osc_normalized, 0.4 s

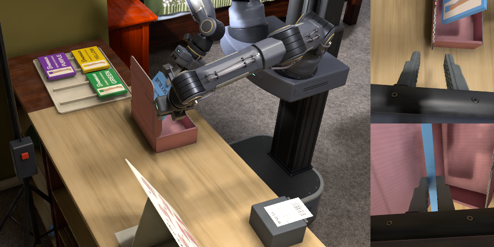R 505 49 900, 61 -6 -79, -79 7 -62, 11. L 626 243 939, -6 -60 -80, -100 9 0, 34. Base. Camera 1226 1353 1870, -41 -68 -61, -87 49 4

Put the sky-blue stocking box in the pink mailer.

[0.062, 0.000, -0.206, -0.003, 0.003, 0.014, 0.83, 0.000, 0.000, 0.000, 0.000, 0.000, 0.000, 0.39, 0.000, 0.000, 0.000]
